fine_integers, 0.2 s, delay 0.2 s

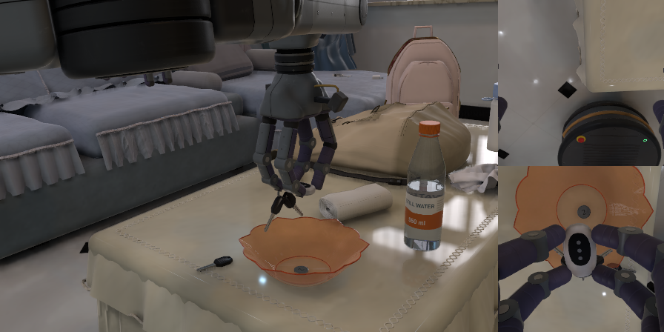R 715 -282 161, 0 0 -100, -100 -1 0, 23, tips 22 -23 174, 22 19 174, -22 20 174, -22 -19 174. L 718 179 304, 0 0 -100, 0 -100 0, 151, tips 22 88 176, 22 -88 176, -22 -88 176, -22 88 176. Camera 146 -775 439, 65 69 -31, 72 -70 -5
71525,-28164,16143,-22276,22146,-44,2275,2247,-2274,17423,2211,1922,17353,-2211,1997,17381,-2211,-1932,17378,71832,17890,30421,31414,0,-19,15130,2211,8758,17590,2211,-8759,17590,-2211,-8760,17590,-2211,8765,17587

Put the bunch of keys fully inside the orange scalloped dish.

71322,-27248,10725,-22278,22142,-43,813,2235,-1376,17121,2211,641,16852,-2211,604,16881,-2211,-539,16881,71813,17905,30444,31413,1,-15,15130,2211,8758,17590,2211,-8759,17590,-2211,-8760,17590,-2211,8765,17587
